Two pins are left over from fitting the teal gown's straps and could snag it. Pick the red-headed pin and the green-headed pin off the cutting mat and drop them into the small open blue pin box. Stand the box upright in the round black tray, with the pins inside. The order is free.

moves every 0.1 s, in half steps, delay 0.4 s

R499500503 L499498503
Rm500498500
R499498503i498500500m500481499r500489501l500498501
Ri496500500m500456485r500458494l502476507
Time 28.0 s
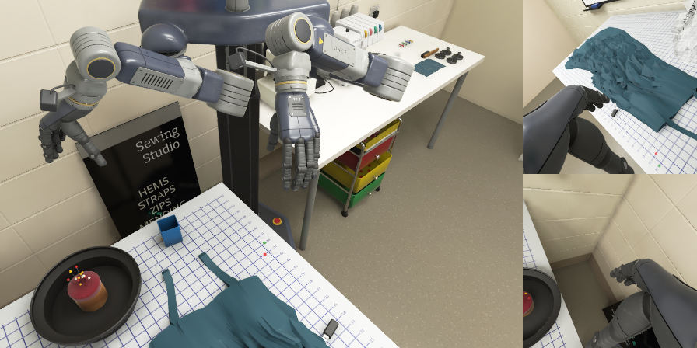C546 R404625382506599484403509521096t515488623i521606624m504606625r487607622l472604602e481612425 L507620374486599491473505596096t515512623i521394624m504394625r487393622l472396602e572606433

Ri495500500m502446462r502437467l506446496
Rm502461457r503451448l507440468 L501500504
Ri498500500m502484470l505463455
Rl501490466
Rm500499494
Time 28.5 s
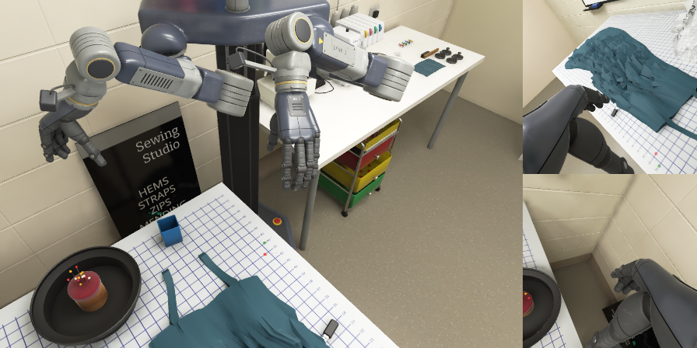C546 R404625382506599484403509521085t515488623i518605624m504571616r487575619l473588608e480612425 L507620374485599491473505596096t515512623i521394624m504394625r487393622l472396602e571606433

Rt500501500i500499500m500500496r500501495l500501494
R503502503500498500500t500509501i500491501m500500497 L504500505
R510504503500494500500t500514501i500488501 L512502509497500499500
R518510502499486503500t500514499i500485495 L528506518494500496500
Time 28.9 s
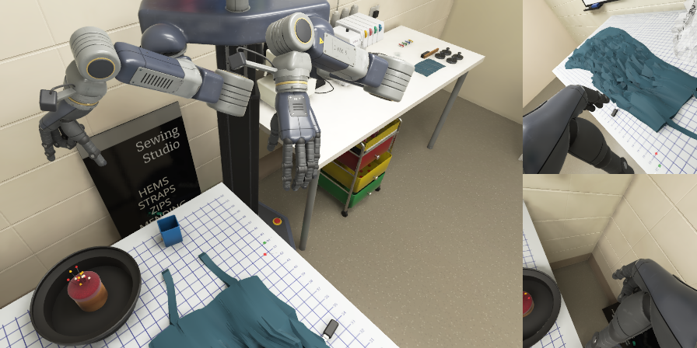C546 R404625382506599484403509521072t515488623i515605624m506544578r490539571l479538564e480612425 L508620374485599491473505596096t515512623i521394624m504394625r487393622l472396602e572606433

R530518502499478503500t500512493i500486489 L544510529493498492500
R541522502499472503500t500513485i500487483 L563514539490498491500
R547526502499466503500t501510485i501489488e540518541 L574518546488500489500e566516549
R549530502499464504500t501511489i501490494e542518547 L581520548489498487500
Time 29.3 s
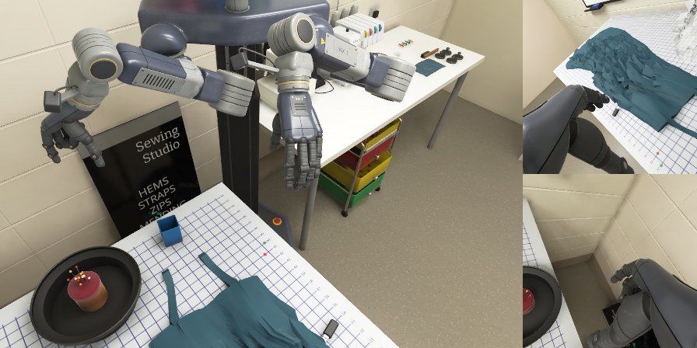C546 R405625382506599484402509518054t515499624i515594625m506544574r490540566l479539560e481612426 L509620375486599490473506596096t515512623i521394624m504394625r487393622l472396602e573607434

R549532502498464505500t501511495i501490499 L581520550488498485500
R547532500499464503500t501509498i501495500 L581520550486498486500
R547530500499464503500t501509500i501495500 L581520548487500488500
R547530500499464503500t500501500i500498499 L579522549489500487500e555540583
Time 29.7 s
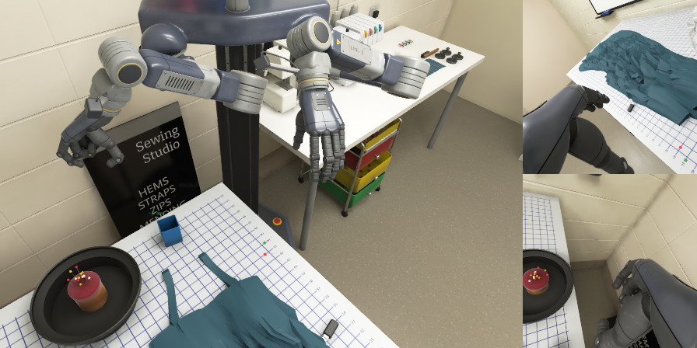C546 R415631382508599485400507495029t516515609i516576608m506544574r490540566l479539560e489616433 L524624382494598482473516595096t515512623i521394624m504394625r487393622l472396602e585610441

R547532500499464504500t500503498i502491496m500500498r500500498l500501498e526514548 L579522549489498487500e548540589
R547532500498462505500t500500499i500498500m501500500r499500500l500501500 L579520549489498487500e543546597
R547530500497462503500t501502501m500500501r500500501 L581520548486498486500
R547530500499464503500t500505499i500496499m500500499r500500499l501500500 L578520547487498488500
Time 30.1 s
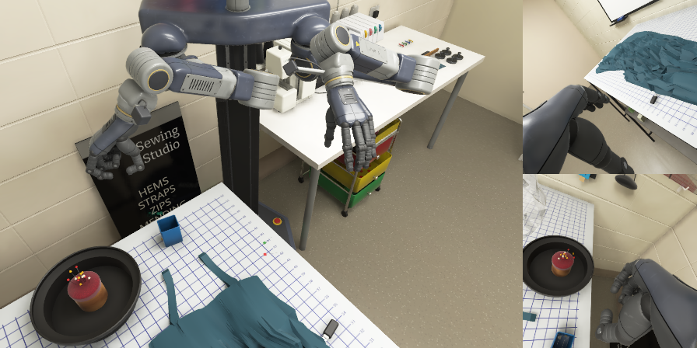C546 R426638381509599486405504468013t517527606i517567608m506544574r490540566l479539560e497621443 L543629392504596472474528592096t515512623i521394624m504394625r487393622l472396602e599617457

R547530500499464503500t501513495i502487494m500500497r500500497l501500497 L574520546489498487500e513568614
R547532500499464503500t500503499i500498500m499500500r500500499l500499500 L565518541490498489500e499562606
R547532500499464503500t500496502i499506503m500500502r500500502 L552514533492498490500
R547530500499464503500r500500502l500500502 L535508522494500494500
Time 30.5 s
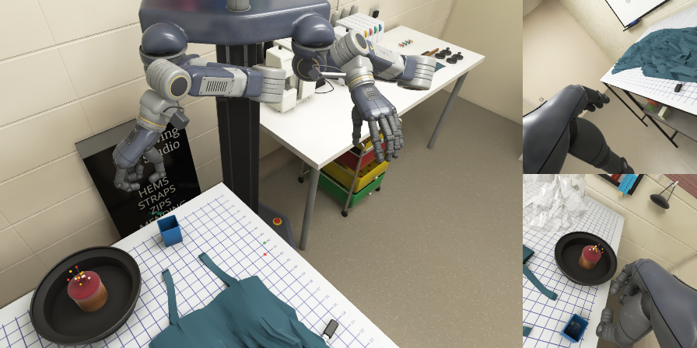C546 R437645381509599488419500442010t518528606i518564607m506544574r490540566l478540560e502623454 L562634402514592463476540589096t515512623i521394624m504394625r487393622l472396602e609628479

R546530499499464504500 L522506514496500495500
R546532499499464504500e509504531 L510504509
R547532500499464503500e506504530 Le498504505
R549530502497462503500e503508527
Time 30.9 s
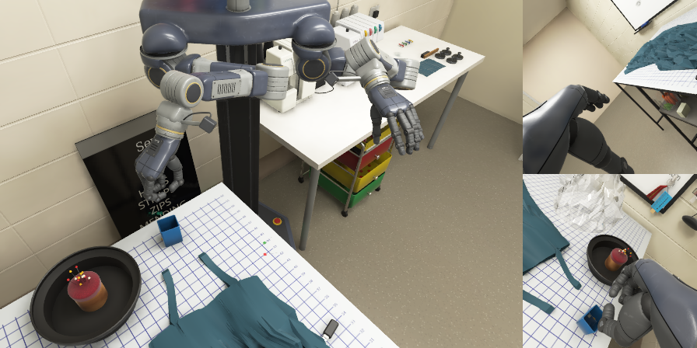C546 R448652381510599490438498422005t518532605i518562607m506543574r490540566l478539559e505627462 L576637410521587456479548585096t515512623i521394624m504394625r487393622l472396602e610642501

R549530500497462503500
R547530500499464503500
R547530500499464503500
R547530500499464503500 L498498501
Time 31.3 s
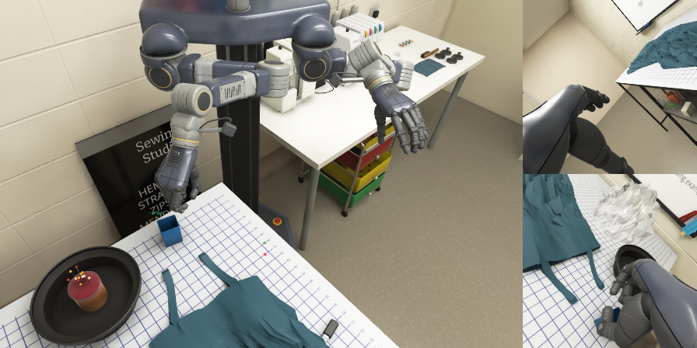C546 R459659380509599492462496408009t518530606i518564607m506544574r490540566l479539560e506628469 L578638411523587455479549585096t515512623i521394624m504394625r487393622l472396602e608646506

R547530500499464503500
R549530500499464503500
R549532500499462503500e501510504
R547530500499462503500
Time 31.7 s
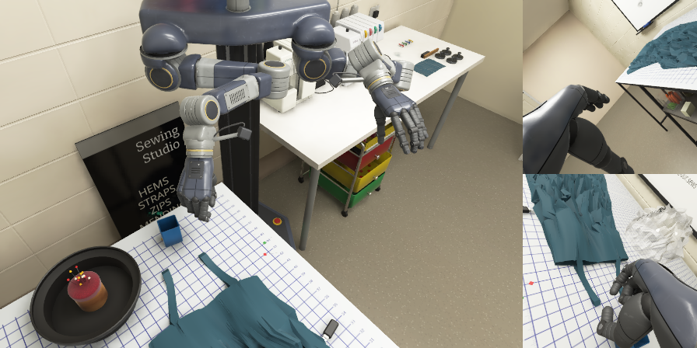C546 R470666380508599493490494401009t518530606i518564607m506544574r490540566l479539560e507631473 L578638411523587455479549585096t515512623i521394624m504394625r487393622l472396602e608646506

R547530500499464503500
R545532501499464503500
R545534501499464503500
R545534501499464503500
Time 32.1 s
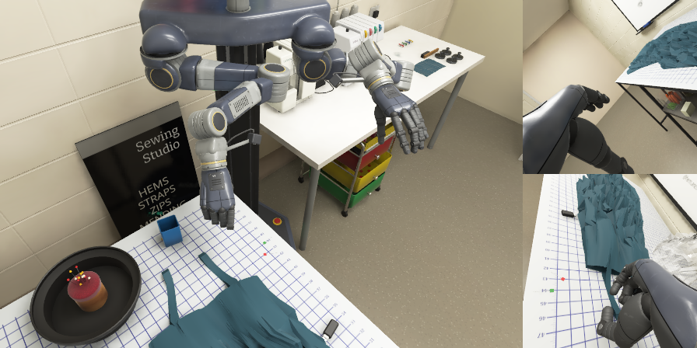C546 R481673380507600495518494402009t518530606i518564607m506544574r490540566l479539560e507634474 L578638411522587455479549585096t515512623i521394624m504394625r487393622l472396602e608646506

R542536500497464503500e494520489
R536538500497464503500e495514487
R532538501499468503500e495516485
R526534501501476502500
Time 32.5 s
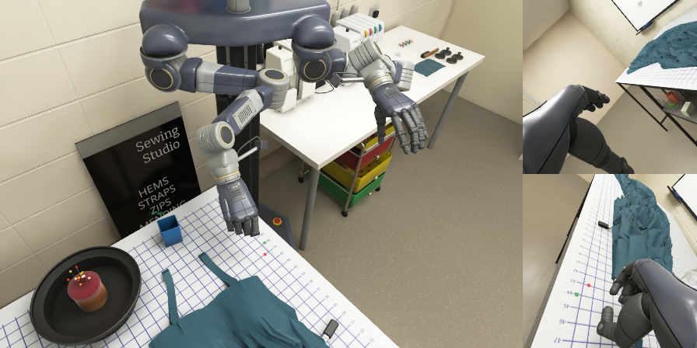C546 R492681379506600496545494411009t518530606i518564607m506544574r490540566l479539560e506638472 L578638411522587455479549585096t515512623i521394624m504394625r487393622l472396602e608646506

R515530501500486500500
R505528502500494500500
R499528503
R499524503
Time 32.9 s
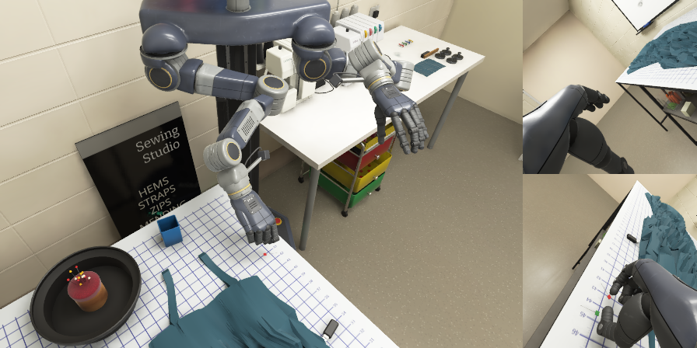C546 R501689379504600496566495425009t518530606i518564607m506544574r490540566l479539560e505642470 L579638411523587455479549585096t515512623i521394624m504394625r487393622l472396602e608646506

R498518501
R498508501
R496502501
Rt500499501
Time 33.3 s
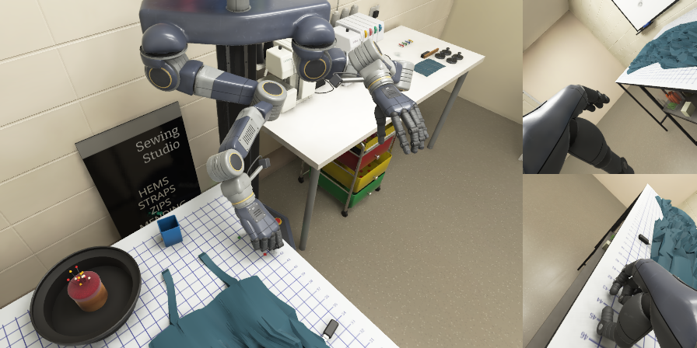C546 R502696379504600497569495428009t518530606i518564607m506544574r490540566l479539560e504646469 L579638411523587455479549585096t515512623i521394624m504394625r487393622l472396602e608646506

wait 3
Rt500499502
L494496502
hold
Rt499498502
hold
